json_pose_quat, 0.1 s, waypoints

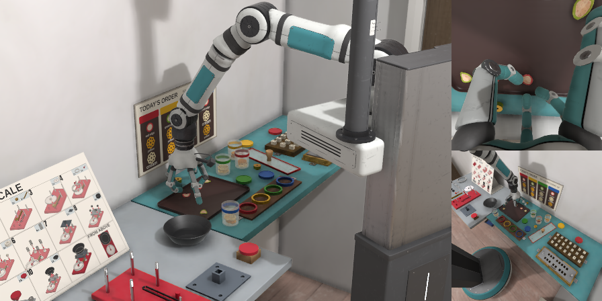R 599 281 27, 0 0 -100, 44 90 0, 31, tips 0 -23 133, 113 -36 129, 14 19 133, -14 19 133, -110 -36 131. Base. Camera -1065 1154 971, 78 -48 -40, -53 -85 -1
{"arm": {"position": [0.599, 0.281, 0.027], "rotation": [0.000, 0.226, 0.974, 0.000], "gripper": 0.031, "thumb": [0.000, -0.023, 0.133], "index": [0.113, -0.036, 0.129], "middle": [0.014, 0.019, 0.133], "ring": [-0.014, 0.019, 0.133], "little": [-0.110, -0.036, 0.131]}, "base": [0.000, 0.000, 0.000]}

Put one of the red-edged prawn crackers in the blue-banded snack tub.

{"arm": {"position": [0.598, 0.280, 0.026], "rotation": [0.000, 0.153, 0.988, -0.001], "index": [0.113, -0.036, 0.130], "little": [-0.114, -0.037, 0.127]}}
